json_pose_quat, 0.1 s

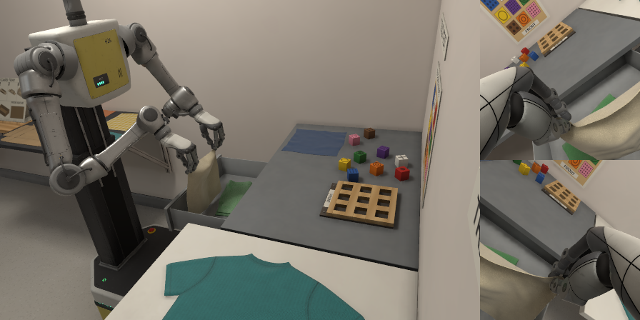R 478 -77 906, 5 0 -100, 100 4 5, 0, tips 18 47 133, 26 58 136, 6 58 135, -11 53 131. L 479 115 903, 5 0 -100, -100 4 -5, 0, tips 18 -47 133, 25 -59 136, 7 -58 135, -11 -54 131. Base. Camera 1180 -1021 1528, -41 78 -47, 91 41 -11
{"right": {"position": [0.478, -0.077, 0.906], "rotation": [0.018, 0.693, 0.720, 0.019], "gripper": 0.000, "thumb": [0.018, 0.047, 0.133], "index": [0.026, 0.058, 0.136], "middle": [0.006, 0.058, 0.135], "ring": [-0.011, 0.053, 0.131]}, "left": {"position": [0.479, 0.115, 0.903], "rotation": [0.018, -0.694, 0.720, -0.020], "gripper": 0.000, "thumb": [0.018, -0.047, 0.133], "index": [0.025, -0.059, 0.136], "middle": [0.007, -0.058, 0.135], "ring": [-0.011, -0.054, 0.131]}, "base": [0.000, 0.000, 0.000]}

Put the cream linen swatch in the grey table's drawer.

{"right": {"position": [0.496, -0.077, 0.884], "rotation": [0.018, 0.693, 0.721, 0.019], "thumb": [0.019, 0.059, 0.128], "index": [0.023, 0.048, 0.131], "middle": [0.006, 0.054, 0.133], "ring": [-0.011, 0.054, 0.131]}, "left": {"position": [0.497, 0.115, 0.883], "thumb": [0.019, -0.059, 0.128], "index": [0.023, -0.049, 0.132], "middle": [0.006, -0.054, 0.133]}}
